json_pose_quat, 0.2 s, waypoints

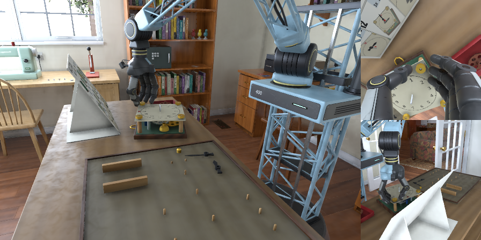R 635 -255 104, 0 0 -100, -82 -58 0, 37, tips 0 -32 176, 30 29 178, 0 28 178, -30 29 178. Base. Camera 912 663 396, -42 -83 -38, -89 45 2
{"arm": {"position": [0.635, -0.255, 0.104], "rotation": [0.001, -0.888, 0.460, -0.002], "gripper": 0.037, "thumb": [0.000, -0.032, 0.176], "index": [0.030, 0.029, 0.178], "middle": [0.000, 0.028, 0.178], "ring": [-0.030, 0.029, 0.178]}, "base": [0.000, 0.000, 0.000]}

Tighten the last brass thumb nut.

{"arm": {"position": [0.634, -0.254, 0.104], "rotation": [0.001, -0.966, 0.259, -0.002], "gripper": 0.038, "middle": [0.000, 0.029, 0.178]}}
